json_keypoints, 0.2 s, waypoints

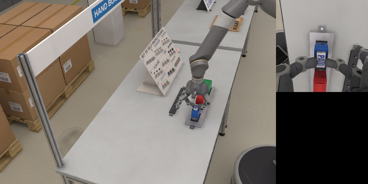R 592 -132 950, 1 1 -100, 78 -63 0, 15, tips 0 -22 157, 30 95 176, 0 16 159, -30 95 176. Base. Camera 1157 1015 2028, -17 -78 -60, -96 27 -7
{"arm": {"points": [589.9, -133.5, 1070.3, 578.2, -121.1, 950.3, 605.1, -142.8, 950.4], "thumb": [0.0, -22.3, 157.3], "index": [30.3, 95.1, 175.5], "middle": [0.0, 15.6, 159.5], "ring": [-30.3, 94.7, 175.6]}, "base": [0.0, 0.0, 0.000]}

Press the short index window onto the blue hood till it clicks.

{"arm": {"points": [589.8, -132.8, 1055.2, 583.2, -124.8, 935.3, 598.8, -137.4, 935.2], "thumb": [0.0, -5.7, 148.8], "index": [30.3, 94.9, 175.6], "middle": [0.0, -8.7, 145.6], "ring": [-30.3, 94.9, 175.5]}, "base": [0.1, 0.0, 0.000]}
